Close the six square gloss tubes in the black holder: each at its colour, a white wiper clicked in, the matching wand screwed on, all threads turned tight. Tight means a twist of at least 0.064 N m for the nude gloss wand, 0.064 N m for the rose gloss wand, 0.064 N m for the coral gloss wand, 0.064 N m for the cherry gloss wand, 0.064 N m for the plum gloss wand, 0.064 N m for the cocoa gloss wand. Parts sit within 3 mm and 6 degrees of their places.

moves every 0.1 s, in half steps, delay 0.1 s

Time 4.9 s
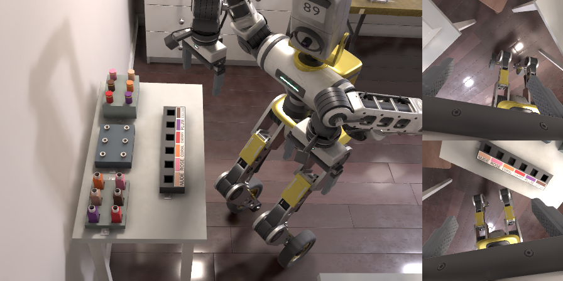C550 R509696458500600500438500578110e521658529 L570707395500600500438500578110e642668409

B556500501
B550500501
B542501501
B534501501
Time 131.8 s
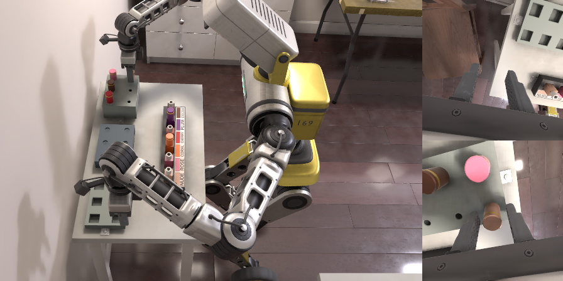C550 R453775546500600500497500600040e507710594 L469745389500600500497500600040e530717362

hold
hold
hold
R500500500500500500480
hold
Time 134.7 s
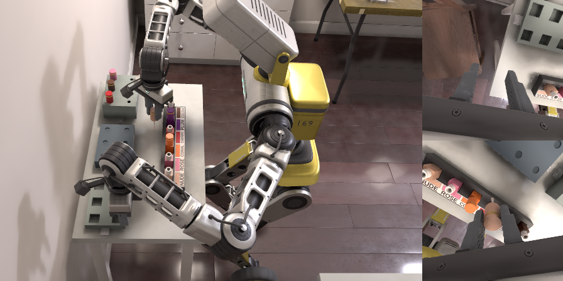C550 R480751475500600501420500560023e489694546 L469745389500600500497500600040e530717362

R541506391500452500500
R536508407500464500500
R528512429498478500500
R517512452
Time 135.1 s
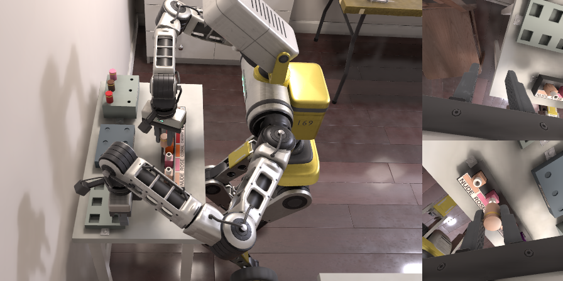C550 R489752451501600501404500529023e490696523 L469745389500600500497500600040e530717362

R509510474
R502506490
hold
hold
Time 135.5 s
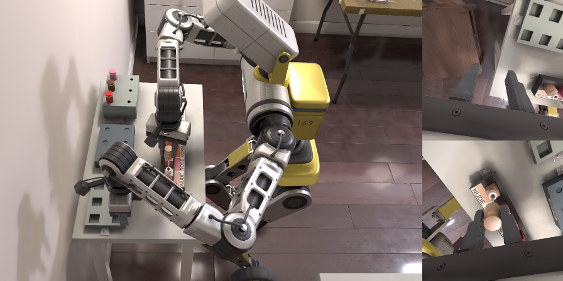C550 R492754444500600500403500526023e492698516 L469745389500600500497500600040e530717362

R500516500
R500534500
R500550500
R500556500
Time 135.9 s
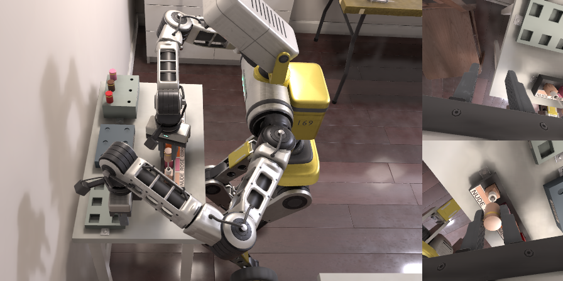C550 R492757444500600500403500526023e491700516 L469745389500600500497500600040e530717362

R500556500
R500550500
R500538500500498502500
R502524500500506502500
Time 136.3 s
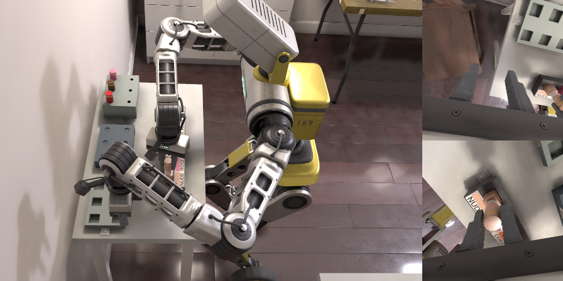C550 R491769444500600500403500526023e490705516 L469745389500600500497500600040e530717362

R500512500500548500500e504490498
R500506500500592500500
R500506500500614500500
R500506500500618500500
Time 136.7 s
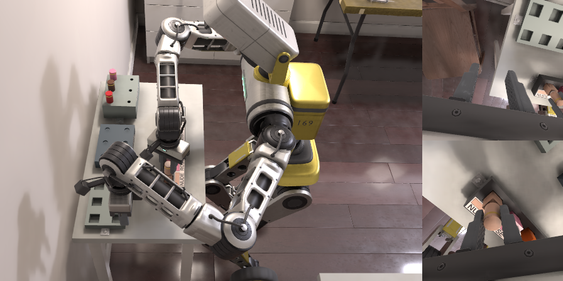C550 R492772444500600500417500556023e490704515 L469744389500600500497500600040e530717362

R500506500500618500500
R500506500500618500500
R500506500500620500500e510476496
R500506500500620500500
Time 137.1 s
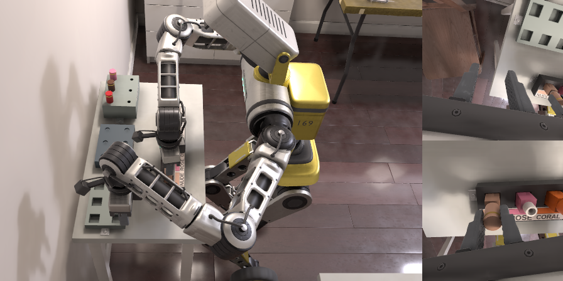C550 R492772444500600500479500598023e492701514 L469744389500600500497500600040e530717362

R500506500500618500500
R500506500500618500500
R500506500500618500500
R500506500500618500500e518472488
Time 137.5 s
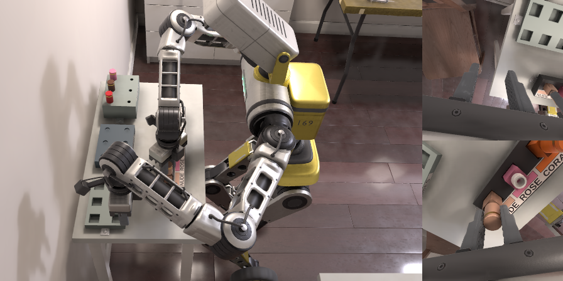C550 R492772444500600500569500572023e494696513 L469744389500600500497500600040e530717362

R500506500500620500500
R500506500500620500500e512482492
R500506500500618500500e508490494
R500506500500618500500e502498498
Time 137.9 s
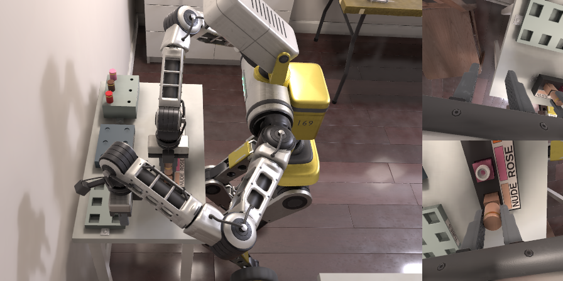C550 R492772444500600500600500493023e497691511 L469744389500600500497500600040e530717362

R500506500500618500500e498504500
R500506500500618500500e500502500
R500506500500618500500e498504500
R500506500500620500500
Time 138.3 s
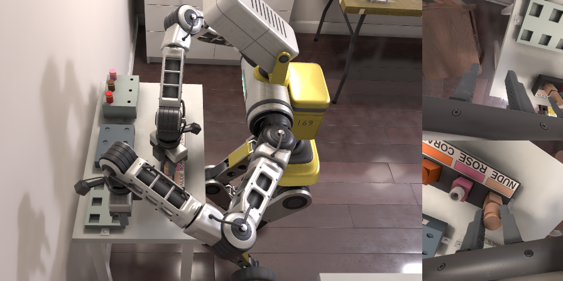C550 R492772444500600500559500419023e498690511 L469745389500600500497500600040e530717362

R500506500500620500500e500500498
R500506500500618500500e496508502
R500506500500618500500e498504500
R500506500500618500500e498504500
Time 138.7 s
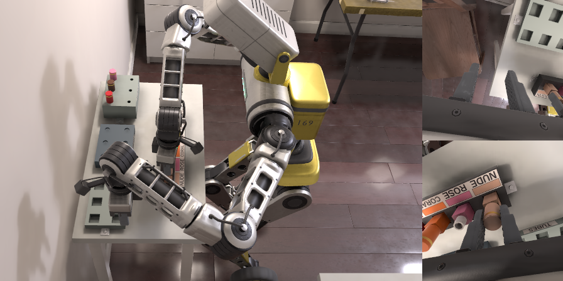C550 R492772444500600500486500401023e498690511 L469744389500600500497500600040e530717362

R500506500500618500500
R500506500500612500500
R500506500500572500500
hold
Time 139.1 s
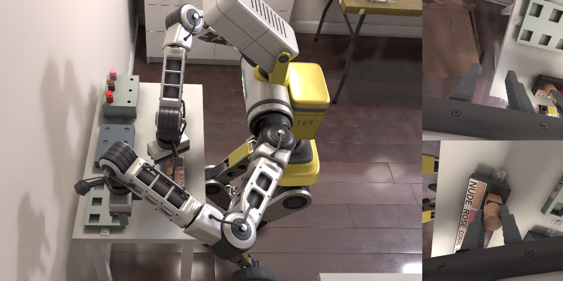C550 R492772444500600500411500454023e499688510 L469744389500600500497500600040e530717362

hold
hold
R500500500
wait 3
R500504500500452500510
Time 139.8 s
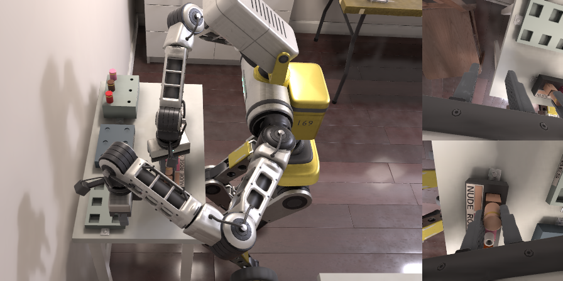C550 R492772444500600500407500464023e500687509 L469744389500600500497500600040e530717362

R500506500500402500508
R500506500500380500500
R498500500500380500500
R500498500500380500500
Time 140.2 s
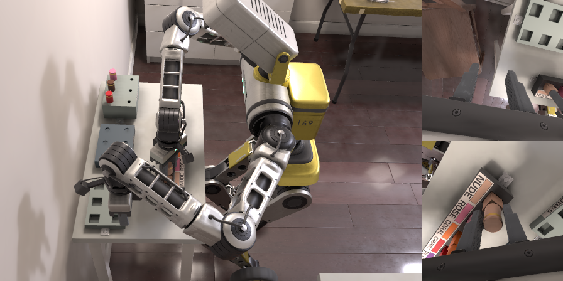C550 R492773444500600500451500413031e497692511 L468744389500600500497500600040e530717362

R500500500500380500500
R500502500500378500500
R498500500500380500500
R500500500500380500500
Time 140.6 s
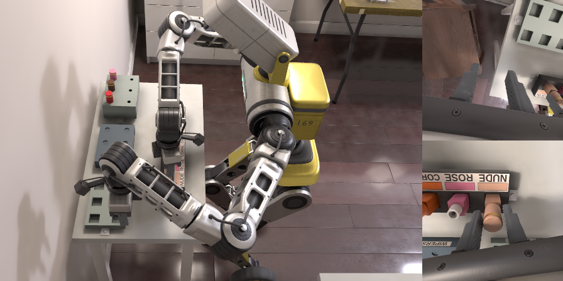C550 R492773444500600500537500407031e493698514 L469744389500600500497500600040e530717362

R500500500500380500500
R500500500500380500500
R500500500500380500500
R500500500500378500500
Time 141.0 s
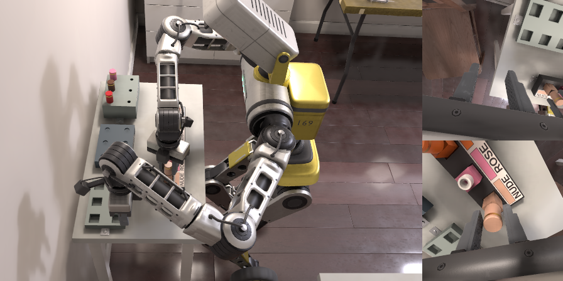C550 R492773444500600500596500471031e491703515 L469744389500600500497500600040e530717362

R500502500500378500500
R500500500500380500500
R500500500500380500500
R500500500500380500500
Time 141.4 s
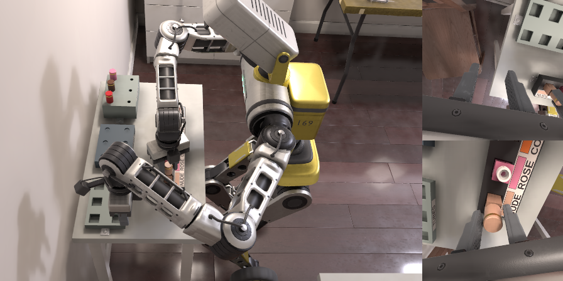C550 R492773444500600500588500547031e489707516 L469744389500600500497500600040e530717362

R500500500500396500489
R500500500500478500500e502492498
R500502500500568500500
R500502498500612500500
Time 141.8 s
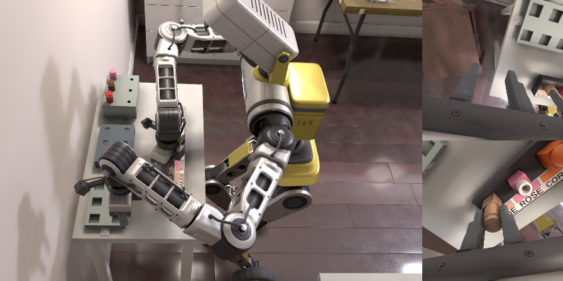C550 R492773445500600500554500584023e489709516 L469744389500600500497500600040e530717362

R500502500500620500496
R500502500500620500500
R500502500500620502500
R500502498500622502500
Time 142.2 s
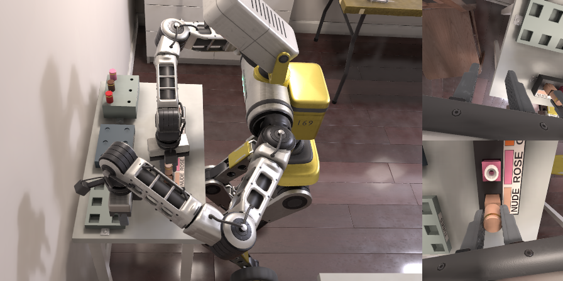C550 R492773445500600500599500512023e490705515 L469744389500600500497500600040e530717362

R500502498500622500500
R498502500500620500500
R498502500500620502500
R498502500500622502500
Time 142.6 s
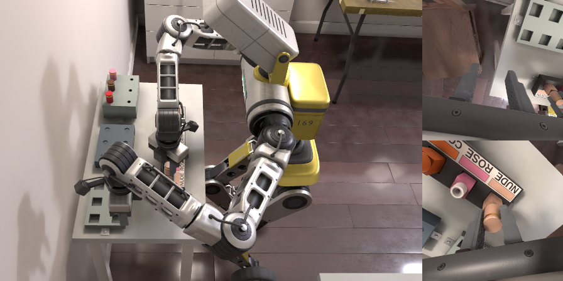C550 R492773444501600500578500438023e491702514 L469744389500600500497500600040e530717362

R498502500500622502500
R498502500500620502500e516470488
R498502500500620502500
R498502500500620500500
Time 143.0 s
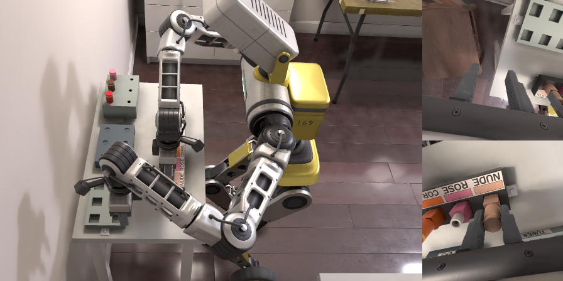C550 R492773444500600500489500401023e494696513 L469745389500600500497500600040e530717362

R498502500500620500500
R500502500500620500500
R500502500502604502510
R500502500502522500508
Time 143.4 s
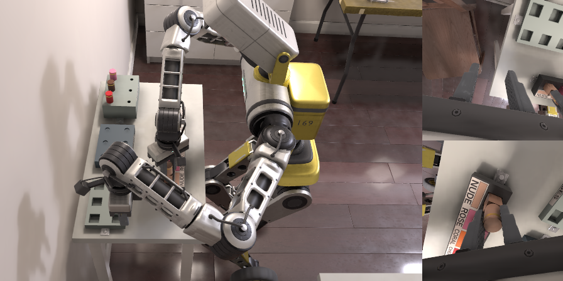C550 R492773444500600500422500437023e497691511 L469744389500600500497500600040e530717362

R500500500500432500500
R500500500500388500500
R500500500500380500500
R500500500500380500500
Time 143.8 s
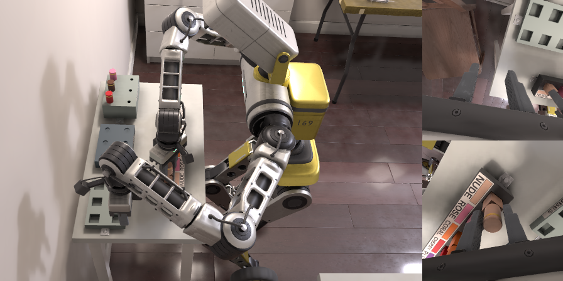C550 R492774444500600500450500413031e496693511 L469744389500600500497500600040e530717362

R500500500500380500500
R500500500500378500500
R498500500500378500500
R500500500500380500500
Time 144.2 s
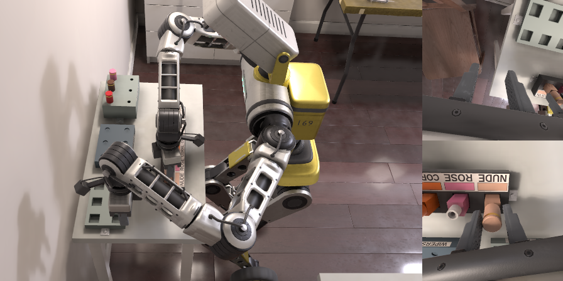C550 R492774444500600500537500407031e493698514 L469744389500600500497500600040e530717362

R500500500500380500500
R500500500500380500500
R500500500500380500500
R500500500500380500500
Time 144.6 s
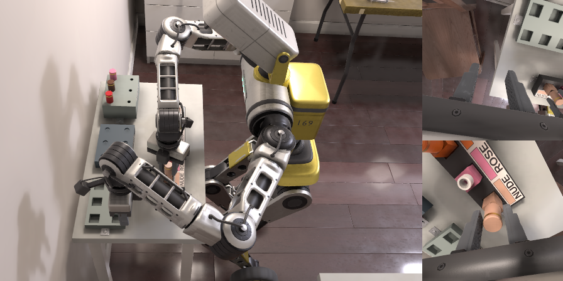C550 R492774444500600500596500471031e491703515 L469744389500600500497500600040e530717362

R500500502500380500500
R500500500500378500500
R500500500500378500500
R500500500500380500500
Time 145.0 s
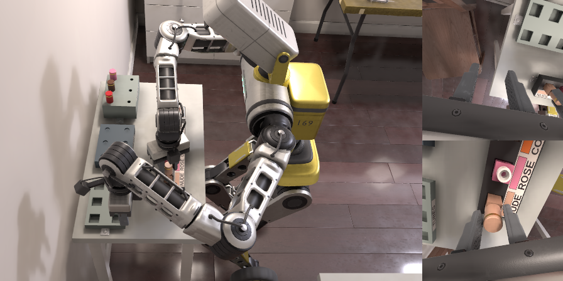C550 R492774444500600500582500557031e489708516 L469744389500600500497500600040e530717362

R500500500500396500489
R500502500500478500500e502494494
R500502500500568500500
R500502500500612500500
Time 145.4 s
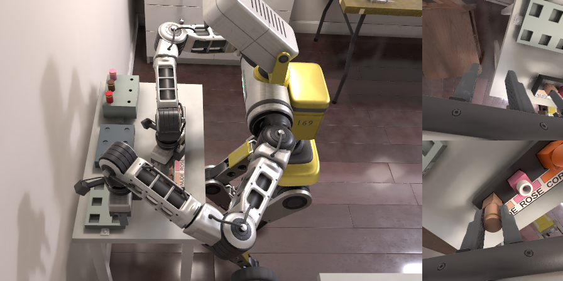C550 R492773445500600500546500589023e489709516 L469744389500600500497500600040e530717362

R500502500500620500496
R500500498500622500500
R500500498500622500500
R500500500500620500500
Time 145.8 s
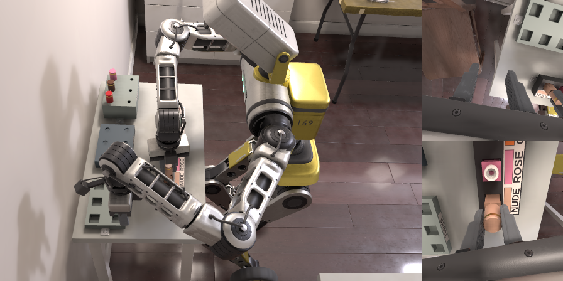C550 R492774444500600500599500511023e490706515 L469745389500600500497500600040e530717362

R500500500500620500500
R500500500500622500500
R500500500500622502500
R500500500500620502500
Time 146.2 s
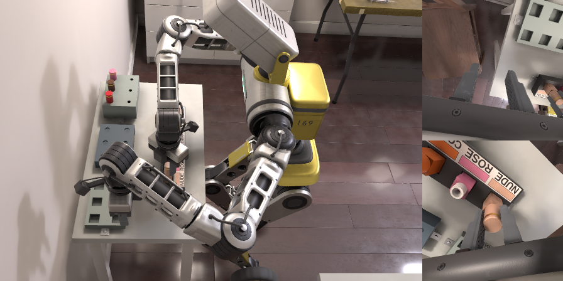C550 R492774444501600500578500438023e491702515 L469745389500600500497500600040e530717362

R498500500500620500500
R498500500500620500500e514472490
R498500500500620500500
R500500500500620502500
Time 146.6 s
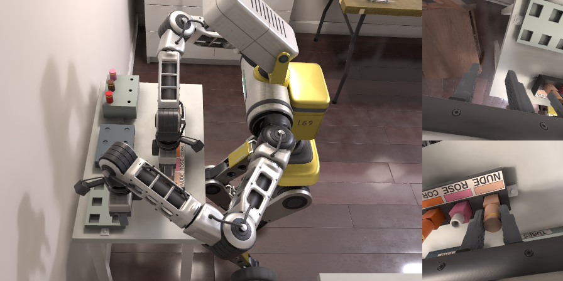C550 R492774444501600500489500401023e493697513 L469744389500600500497500600040e530717362

R498500500500622502500
R498500500500622500500
R498500500500612500500
R500500498500572500506
